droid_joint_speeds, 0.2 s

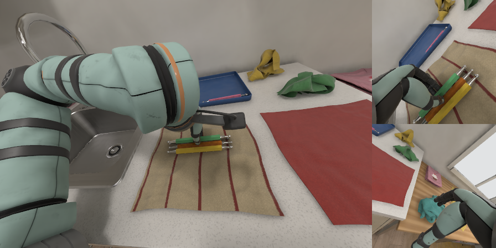R joints 104 104 -22 115 155 -134 95, 437 -325 1085, 0 0 -100, 100 0 0, 81, tips 13 -10 103, 18 89 104, 3 90 105. L joints 137 78 -78 138 134 -125 153, 459 169 935, 0 0 -100, -92 -39 0, 9, tips 11 -27 104, 17 -49 105, 3 -49 106. Torso joints 68. Base. Head 32 20. Camera 282 49 1158, 60 50 -63, 49 -85 -21

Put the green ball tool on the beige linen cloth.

[0.00, 0.00, 0.00, 0.00, 0.00, 0.00, 0.00, 0.00, 0.000, 0.000, 0.000, 0.000, 0.000, 0.000, 0.000, 0.000, 0.000, -0.01, 0.00, 0.00, 0.01, -0.01, 0.00, 0.00, 1.00, 0.002, 0.009, 0.005, 0.001, -0.005, 0.001, -0.001, -0.005, 0.001, 0.000, 0.000, 0.000, 0.00, 0.00, 0.00]
